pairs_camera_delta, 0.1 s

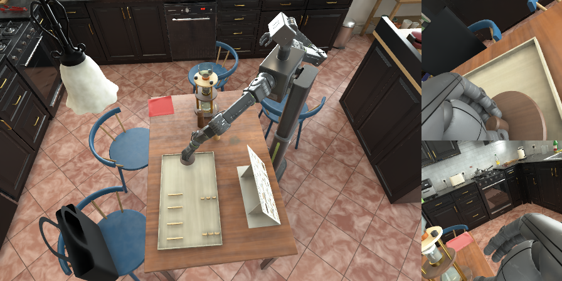R 380 -696 1809, -53 85 2, -79 -50 36, 27, tips 13 20 105, 18 59 106, 3 59 106, -11 60 102, -23 61 92. L -159 111 1696, 1 58 81, 87 -40 28, 13, tips 13 -26 104, 18 -52 105, 3 -52 106, -10 -47 102, -24 -48 92. Base. Camera 1516, 0 -58 -81

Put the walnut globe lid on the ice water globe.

R: position x=+1 y=+0 z=+0 thumb thumb_x=+0 thumb_y=+0 thumb_z=+0 ring ring_x=+0 ring_y=-1 ring_z=+0 little little_x=+0 little_y=+0 little_z=+0 | L: position x=-1 y=-44 z=-43 rotation rx=+0.1 ry=+4.9 rz=+7.7 grip=-13 thumb thumb_x=+1 thumb_y=-15 thumb_z=-5 index index_x=-1 index_y=+9 index_z=-2 middle middle_x=+1 middle_y=+6 middle_z=-3 ring ring_x=+0 ring_y=+0 ring_z=+0 little little_x=+0 little_y=+0 little_z=+0 | base forward=+0 left=+0 turn_left=+0.0
